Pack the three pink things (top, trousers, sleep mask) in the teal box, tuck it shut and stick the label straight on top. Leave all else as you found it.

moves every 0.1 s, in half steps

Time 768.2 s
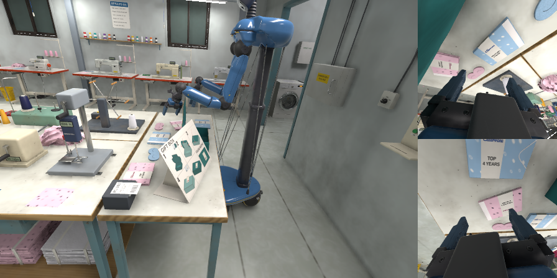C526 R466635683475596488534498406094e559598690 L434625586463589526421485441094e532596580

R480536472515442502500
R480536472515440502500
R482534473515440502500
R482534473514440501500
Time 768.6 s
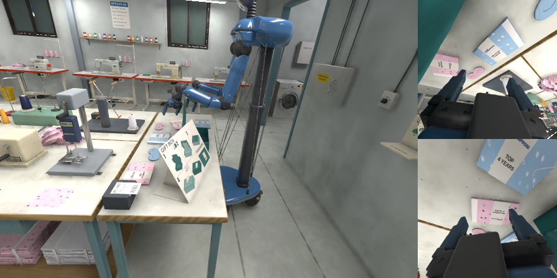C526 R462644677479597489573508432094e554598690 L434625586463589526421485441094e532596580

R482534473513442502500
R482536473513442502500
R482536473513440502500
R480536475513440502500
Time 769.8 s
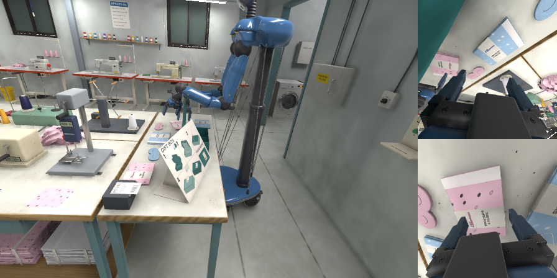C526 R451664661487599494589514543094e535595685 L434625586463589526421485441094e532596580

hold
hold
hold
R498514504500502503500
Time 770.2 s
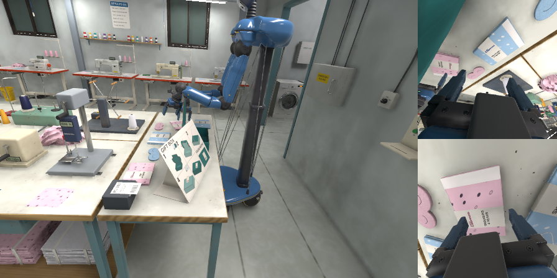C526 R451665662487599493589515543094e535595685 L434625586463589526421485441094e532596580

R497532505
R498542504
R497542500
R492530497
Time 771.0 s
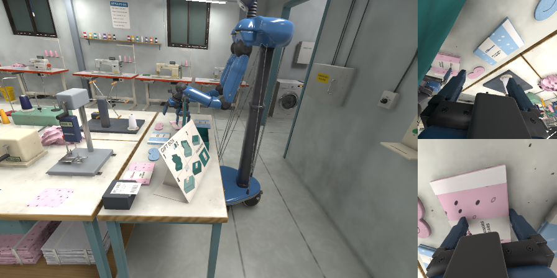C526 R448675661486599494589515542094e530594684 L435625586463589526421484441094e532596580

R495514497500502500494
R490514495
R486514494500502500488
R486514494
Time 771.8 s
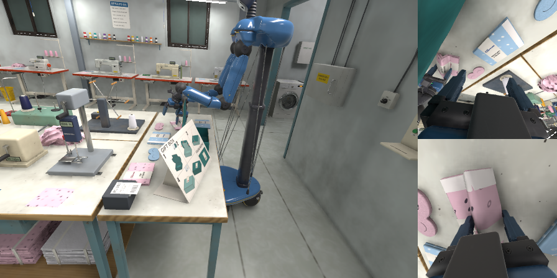C526 R444674659484598493589518542065e527593683 L434625586463589526421485440094e532596580

R508508503503500495497
hold
R508502503502500496505
R508470503
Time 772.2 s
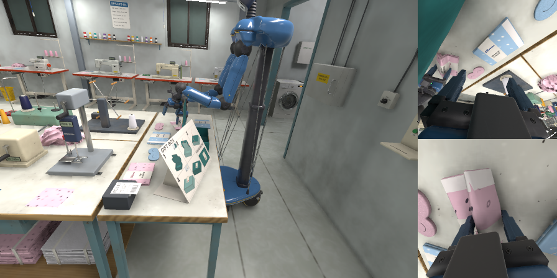C526 R444674659484599493589517542063e527593683 L434625586463589526421485440094e532596580

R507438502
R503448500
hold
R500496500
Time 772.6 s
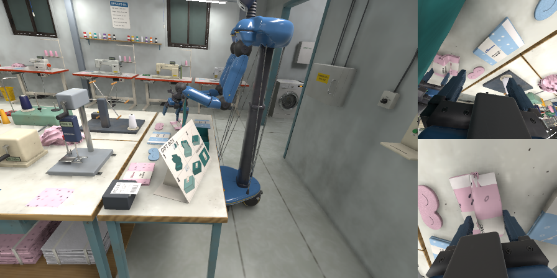C526 R445665660486599493589516542068e530594683 L434625586463589526421485441094e532596580

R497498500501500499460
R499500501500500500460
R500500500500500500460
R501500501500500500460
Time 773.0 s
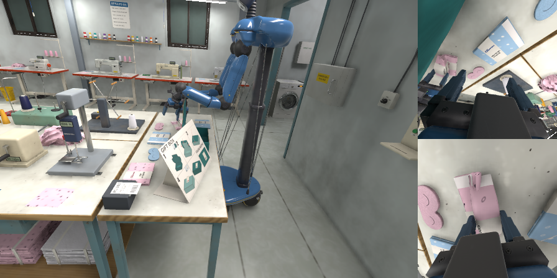C526 R445665660486599494589516542056e530594683 L434625586463589526421485441094e532596580

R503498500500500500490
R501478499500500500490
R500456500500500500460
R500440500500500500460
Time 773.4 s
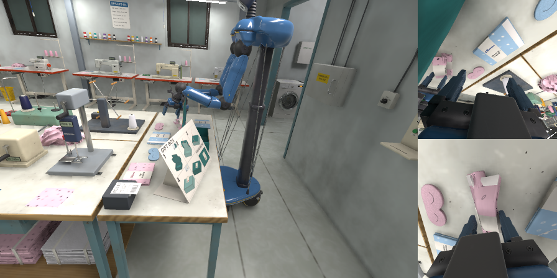C526 R445659660486599494589516542044e531594683 L434625586463589526421485441094e532596580

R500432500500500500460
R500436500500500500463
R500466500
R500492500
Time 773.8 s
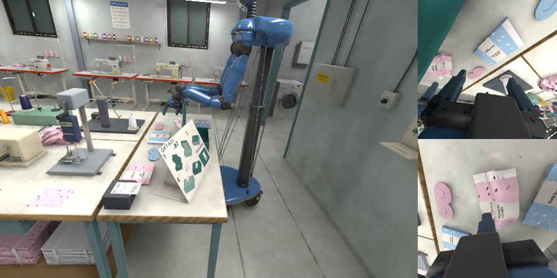C526 R445648660485599494589516542000e531594684 L434625586463589526421485441094e532596580

hold
R500500500
hold
R511510506
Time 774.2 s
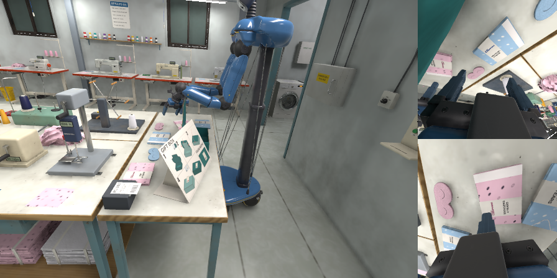C526 R445649660485599494589516542000e531594684 L434625586463589526421485441094e532596580

R534536520
R553560533500500497500
R555572537
R546572531
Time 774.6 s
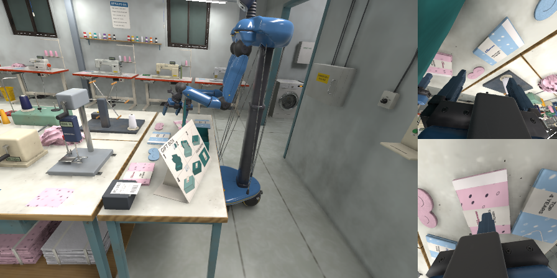C526 R456662667487599494589515542000e540596687 L434625586463589526421485441094e532596580

R530562519
R515550508
R507542502
R504532502
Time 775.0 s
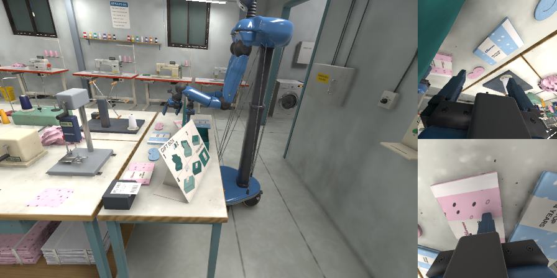C526 R459673668487599494589514542000e543597688 L434625586463589526421485441094e532596580

R501514501
R500502500
R500482497
R498462491500500500530
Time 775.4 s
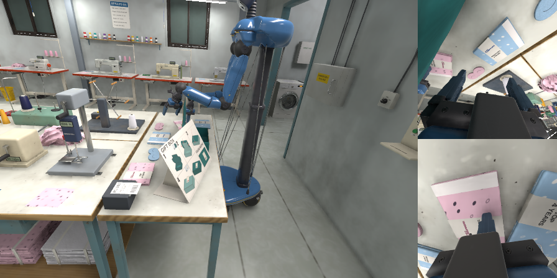C526 R459671668487599494589515542000e544597688 L434625586463589526421485441094e532596580

R491456484
R492468483500500500540
R496484490500500500540
R499494496500500500540
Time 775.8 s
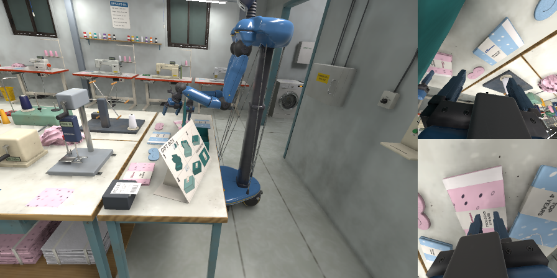C526 R458665665486599494589515542035e543597687 L434625586463589526421485441094e532596580

R500498500500500500540
R499500501500500500540
R499500501500500500538
R500500500
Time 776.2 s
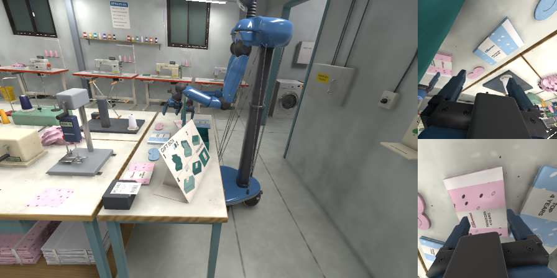C526 R457665665486599494589515542085e543597687 L434625586463589526421485441094e532596580

hold
hold
hold
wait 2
R503514503
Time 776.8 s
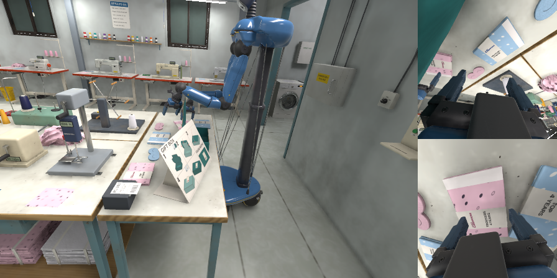C526 R458665665486599494589515542094e543597687 L434625586463589526421485441094e532596580

R507530505
R507540505
R501542501
R492532497
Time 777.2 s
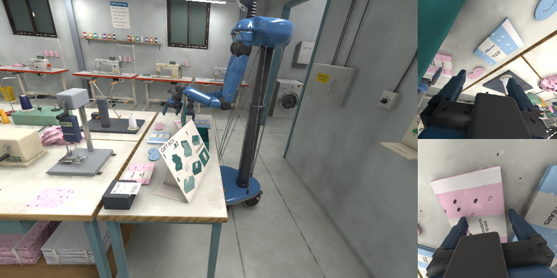C526 R458674666487599494589515542094e542597687 L434625586463589526421485441094e532596580

R486518494
R486512494
R490514495
R493516495
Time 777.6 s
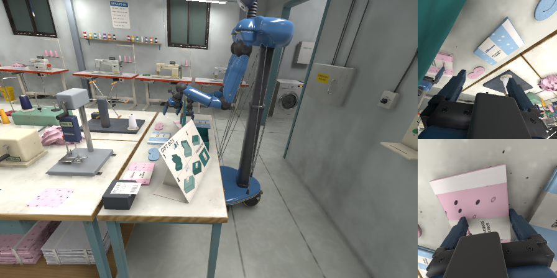C526 R456675665486599494589515542094e539596686 L435625586463589526421484441094e532596580

R492516497500500497494
R489516494
R489516494501500499488
R493516495
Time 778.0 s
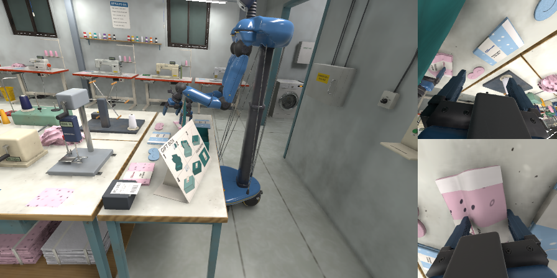C526 R453675664484599493589517542082e537596686 L434625586463589526421485440094e532596580

R501516499503500495490
R499512499
R506508500502500493492
hold
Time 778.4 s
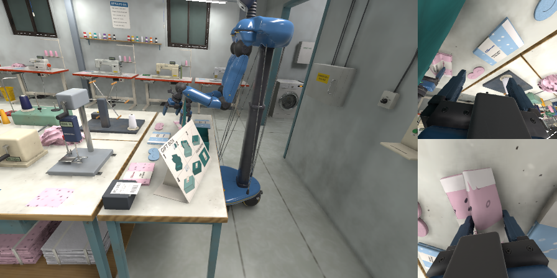C526 R452674663484598493589518542066e536596685 L435625586463589526421484440094e532596580

hold
hold
R508502503503498495503
R508470503
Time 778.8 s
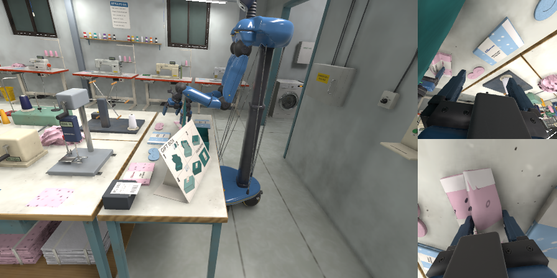C526 R453674663486599493589516543065e536596685 L434625586463589526421485441094e532596580

R504438502502500496500
R500450500
R501482499
hold
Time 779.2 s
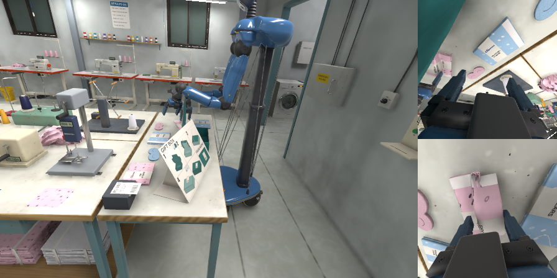C526 R453666663487599494589515543068e538596686 L434625586463589526421485441094e532596580

hold
hold
hold
hold
R500504500
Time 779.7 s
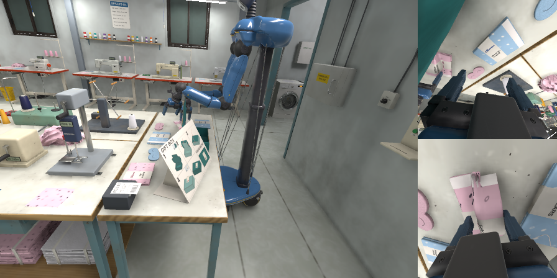C526 R453666663487599494589514543068e538596686 L434625586463589526421485441094e532596580

R500508500500500500460
R500506500500500500460
R500502500500500500460
hold
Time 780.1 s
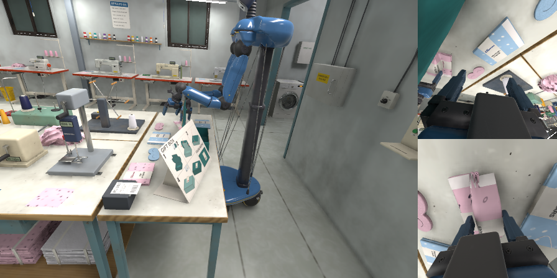C526 R453667663487599494589514543058e537596686 L434625586463589526421485441094e532596580

R501500501500500500460
R501500501500500500490
R500496500500500500490
R500476500500500500490
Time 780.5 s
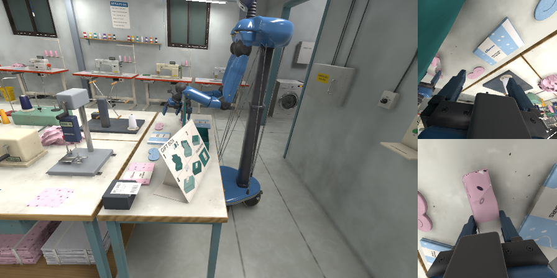C526 R453667664487599494589514543052e537596686 L434625586463589526421485441094e532596580

R499454499500500500490
R500438500
R500428500
R500420500500500500500
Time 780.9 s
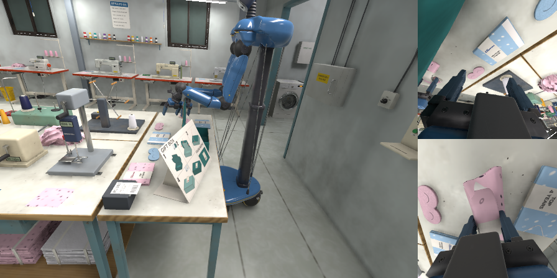C526 R453654664487599494589514543052e538596686 L434625586463589526421485441094e532596580

R500422500
R500452500
hold
hold
